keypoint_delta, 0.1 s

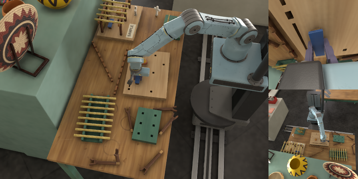R 4 1245 853, 0 100 0, 99 0 -13, 25. Base. Camera 1294, 0 85 53, 100 0 0

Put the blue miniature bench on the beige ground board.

R500502500490500501510500499
